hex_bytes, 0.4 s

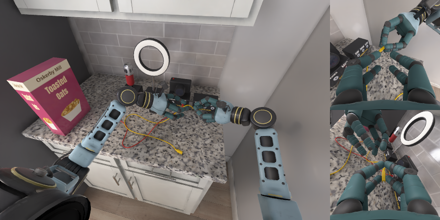R 138 386 426, -75 30 59, 37 -56 74, 0, tips 19 -8 131, 19 6 130, -19 7 131, -19 -14 131. L 68 379 414, 90 40 15, 17 0 -99, 18, tips 18 18 131, 19 -17 131, -19 -17 131, -19 17 131. Base. Camera 554, 0 68 73, 100 0 0

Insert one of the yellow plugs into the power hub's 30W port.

7BD8BB79B7719514AAFF4800800800800800800800800800800800800800800800800800800D5F800800800800800800800800800800800800800800800
